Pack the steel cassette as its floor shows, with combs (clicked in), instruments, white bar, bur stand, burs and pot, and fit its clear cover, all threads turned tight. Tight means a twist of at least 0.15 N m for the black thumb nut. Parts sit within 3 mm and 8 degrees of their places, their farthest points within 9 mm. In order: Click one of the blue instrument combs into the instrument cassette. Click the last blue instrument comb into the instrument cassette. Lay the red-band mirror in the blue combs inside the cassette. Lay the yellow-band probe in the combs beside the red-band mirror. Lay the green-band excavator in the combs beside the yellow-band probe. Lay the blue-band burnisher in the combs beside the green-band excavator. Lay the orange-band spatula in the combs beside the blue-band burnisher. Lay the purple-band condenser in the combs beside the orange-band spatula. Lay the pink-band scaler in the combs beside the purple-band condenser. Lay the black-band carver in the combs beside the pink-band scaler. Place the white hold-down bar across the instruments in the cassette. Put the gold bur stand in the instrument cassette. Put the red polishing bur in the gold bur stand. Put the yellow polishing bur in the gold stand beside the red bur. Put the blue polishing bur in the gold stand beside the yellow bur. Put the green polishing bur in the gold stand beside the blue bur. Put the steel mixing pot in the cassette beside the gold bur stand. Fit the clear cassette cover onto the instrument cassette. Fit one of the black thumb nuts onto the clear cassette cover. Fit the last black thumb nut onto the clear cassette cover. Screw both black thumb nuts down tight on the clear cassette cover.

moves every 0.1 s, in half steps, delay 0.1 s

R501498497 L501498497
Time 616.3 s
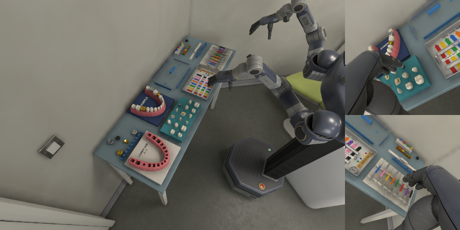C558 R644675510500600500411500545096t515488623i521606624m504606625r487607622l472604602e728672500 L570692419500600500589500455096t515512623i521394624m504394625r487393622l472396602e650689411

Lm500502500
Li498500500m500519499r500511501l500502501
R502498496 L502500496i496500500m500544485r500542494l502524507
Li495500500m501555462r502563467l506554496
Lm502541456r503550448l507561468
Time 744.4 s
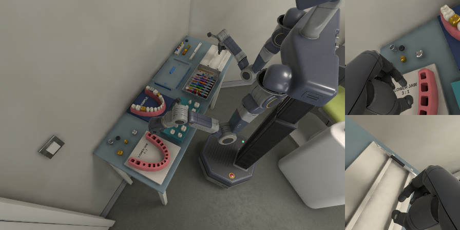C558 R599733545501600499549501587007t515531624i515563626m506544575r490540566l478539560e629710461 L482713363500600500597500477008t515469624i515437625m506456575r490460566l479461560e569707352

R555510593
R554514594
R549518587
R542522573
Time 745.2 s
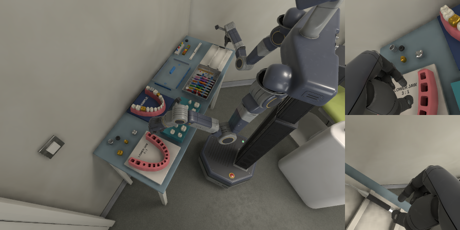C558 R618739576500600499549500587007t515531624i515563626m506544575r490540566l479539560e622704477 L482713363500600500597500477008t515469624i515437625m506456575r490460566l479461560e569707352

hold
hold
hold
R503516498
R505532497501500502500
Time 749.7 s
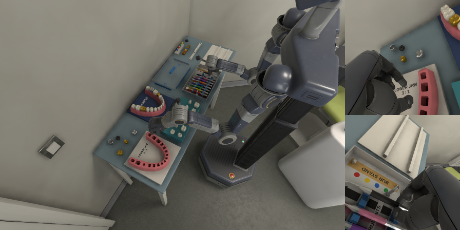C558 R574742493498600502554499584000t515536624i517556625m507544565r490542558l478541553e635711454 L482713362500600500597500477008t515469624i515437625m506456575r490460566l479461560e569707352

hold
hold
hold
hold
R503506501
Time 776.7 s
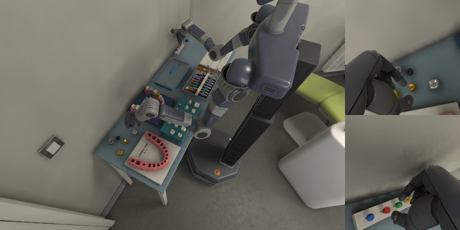C558 R519735577500600500473500596009t515529625i515564625m506544574r490540566l479539560e578694492 L452713372500600500597500476008t515469624i515437625m506456575r490460566l479461560e539707361

hold
hold
R501516494500498500500
R500532493
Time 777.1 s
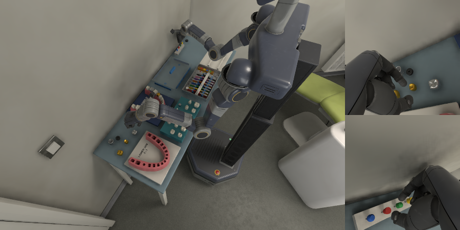C558 R519736577500600500472500596009t515529625i515564625m506544574r490540566l479539560e578694492 L452713372500600500597500476008t515469624i515437625m506456575r490460566l479461560e539707361

R501540494
R502538496t500505500i500497500
R501524497t500506500i500496500
R502508499t500506500i500496500
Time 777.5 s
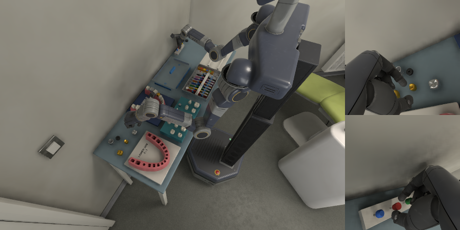C558 R519745576500600500472500596006t515532625i515563625m506544574r490540566l479539560e579695492 L452713372500600500597500476008t515469624i515437625m506456575r490460566l479461560e539707361

R502500499i500496500
Rt500504499i500497499l500500499
Rt501507498i501494498m500500497r500500497l500500497
R502496499t501506498i501495498l501500497
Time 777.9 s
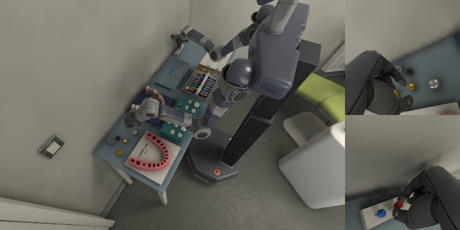C558 R519745576500600500472500596001t515535625i516560625m506544574r490540566l479539559e579695492 L452713372500600500597500476008t515469624i515437625m506456575r490460566l479461560e539707361

R502486499t501506498i501494498m500500497r500500497
R502476499m500500497r500500497l501501498
R502470499t501507498m500500497l500500498
R502470499m500500497r500500497l500500498
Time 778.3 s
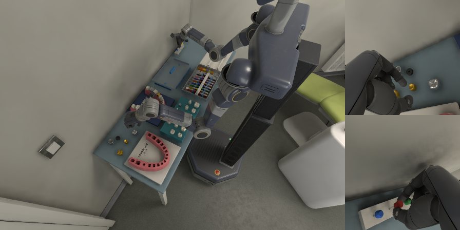C558 R519742576500600500472500596001t515536624i516559625m506544570r490540562l479540556e579695491 L452713372500600500597500476008t515469624i515437625m506456575r490460566l479461560e539707361

R502480499m500500497l500500498
Rm500500497r500501498l500501498
Rm500500497
hold
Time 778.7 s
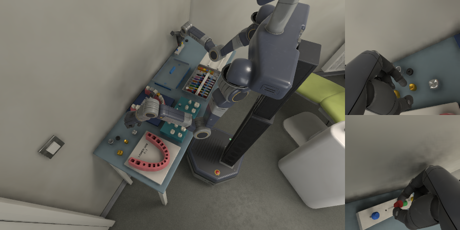C558 R519739576500600500472500596001t515536624i516559625m506544566r490541559l479540553e578695492 L452713372500600500597500476008t515469624i515437625m506456575r490460566l479461560e539707361

Rr499501499l500501499
R503490498
R503480498
R508470490
R517464479
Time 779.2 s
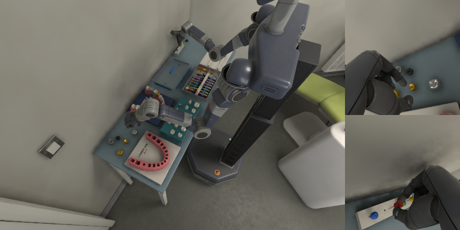C558 R519737576500600500472500596001t515536624i516559625m507544565r490542558l478541552e578695492 L452713372500600500597500476008t515469624i515437625m506456575r490460566l479461560e539707361

R532470459
R545480441503500501500
R554492427
R561500418502500499500
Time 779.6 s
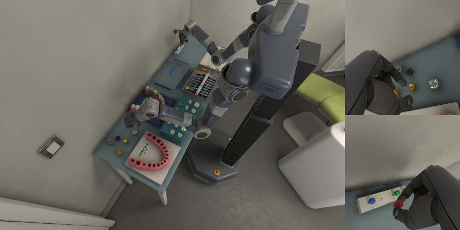C558 R525731568500600501472499596001t515536624i516559625m507544565r490542558l478541552e583701485 L452713372500600500597500476008t515469624i515437625m506456575r490460566l479461560e539707361

R564506416
R564508416502500499500
R564506416
R564506416502500499500
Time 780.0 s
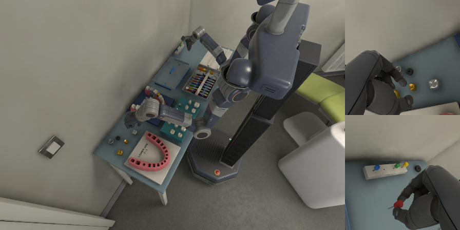C558 R538731550500600503472497596001t515536624i516559625m507544565r490542558l478541552e598709471 L452713372500600500597500476008t515469624i515437625m506456575r490460566l479461560e538707361

R564508416
R564510416502502499500
R561512418
R556514426
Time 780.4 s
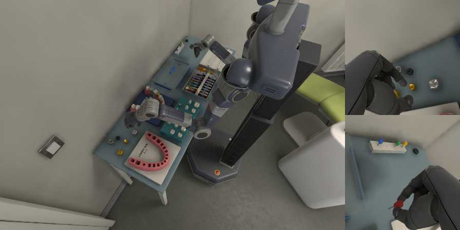C558 R552733531500600505472495596001t515536624i516559625m507544565r490542558l478541552e617711458 L452713372500600500597500476008t515469624i515437625m506456575r490460566l479461560e538707361

R543522442500500500500
R531526460
R517524479
R509520492
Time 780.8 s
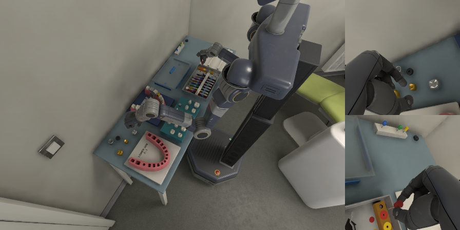C558 R562737518500600506472495596001t515536624i516559625m507544565r490542558l478541552e633708449 L452713372500600500597500476008t515469624i515437625m506456575r490460566l479461560e538707361

R503512498
hold
hold
R503500501
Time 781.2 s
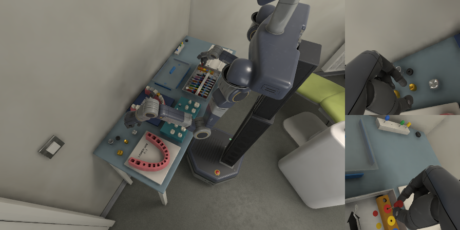C558 R562740517501600505472495596001t515536624i516559625m507544565r490542558l478541552e635707448 L452713372500600500597500476008t515469624i515437625m506456575r490460566l479461560e538707361

hold
R503500501502500499500
hold
R500502500
hold
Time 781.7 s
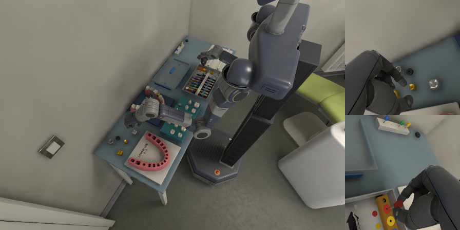C558 R562740517501600506472494596001t515536624i516559625m507544565r490542558l478541552e635707449 L452713372500600500597500476008t515469624i515437625m506456575r490460566l479461560e538707361

hold
R503500501
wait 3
R502500499
R502502499
hold
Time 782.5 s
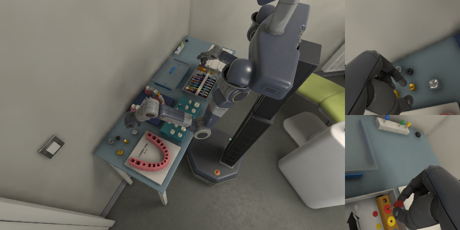C558 R562741517501600506472494596001t515536624i516559625m507544565r490542558l478541552e635707449 L452713372500600500597500476008t515469624i515437625m506456575r490460566l479461560e538707361

R503502501
R503502501
R504504502
hold
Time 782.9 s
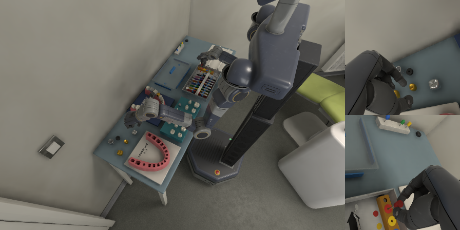C558 R562741517501600506472494596001t515536624i516559625m507544565r490542558l478541552e635707448 L452713372500600500597500476008t515469624i515437625m506456575r490460566l479461560e538707361

R503504501
R502504499
hold
R502500499
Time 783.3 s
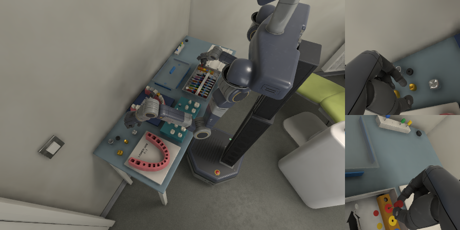C558 R562742518501600506472495596001t515536624i516559625m507544565r490542558l478541552e635707448 L452713372500600500597500476008t515469624i515437625m506456575r490460566l479461560e538707361

hold
hold
R502506499
R502514499t501505499i501495499r500501499
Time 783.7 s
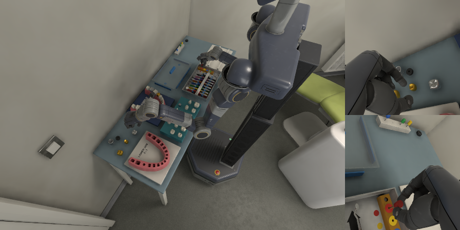C558 R562742517501600506472494596001t515536624i516559625m507544565r490542558l478541552e636707448 L452713372500600500597500476008t515469624i515437625m506456575r490460566l479461560e538707361

R502514499t500502500i500498500r500500499
R503508501t500499500i500501500r500499500
Rt500498500i500502500r500500501
Rt500497500i500503500
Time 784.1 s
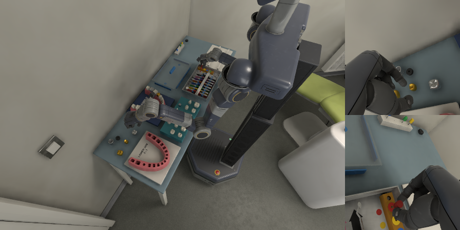C558 R562745517501600506472494596002t515535625i516560625m507544565r490541558l478541552e636707448 L452713372500600500597500476008t515469624i515437625m506456575r490460566l479461560e538707361

R502500499t500497500
Rt500496500m500500502r500500502l500500502
Ri499501500m500499505r500498503l500499504
R503498501m500500504r500498504
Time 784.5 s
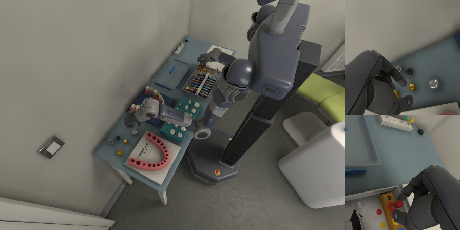C558 R562745517501600506472494596007t515531625i516563625m507544566r490542559l478541553e636707448 L452713372500600500597500476008t515469624i515437625m506456575r490460566l479461560e538707361

R503490501t500499500m500501504r500498503
R501478502m500501504r500499503l500500502
R495464511498498501500m500500502r500500502
R490458524m500500502r500500502l500500502
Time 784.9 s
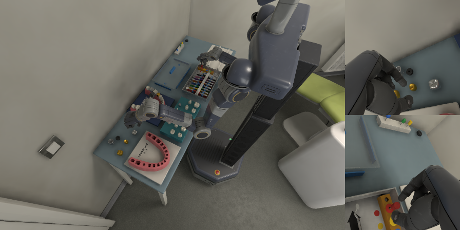C558 R562742518501600506472495596009t515530625i515564625m507544572r490539564l478540557e636707448 L452713372500600500597500476008t515469624i515437625m506456575r490460566l479461560e538707361

R479458548500496500500m500500502
R468464570499492498500r500501502l501500501
R462472586497490499500l501499501
R457478594497490499500i500501500
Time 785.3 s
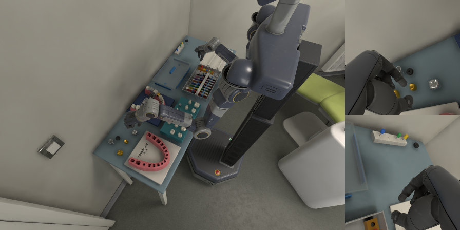C558 R556733530501600505468496595009t515530625i515564625m507544573r490540566l478540559e623711454 L452713372500600500597500476008t515469624i515437625m506456575r490460566l479461560e538707361

R457480597498490501500
R457482597498490501500
R455488598498490501500
R455492598498490501500
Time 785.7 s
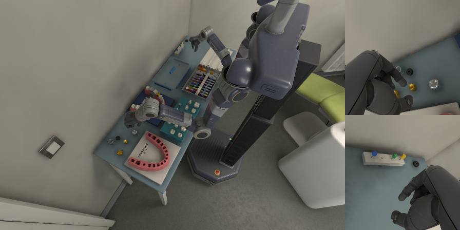C558 R546730551501600502460498592009t515530625i515565625m507544574r490540566l479539559e603710468 L452713372500600500597500476008t515469624i515437625m506456575r490460566l479461560e538707361

R455498598498490501500
R455504598501490502500
R455510598501492502500
R457514594500492500500
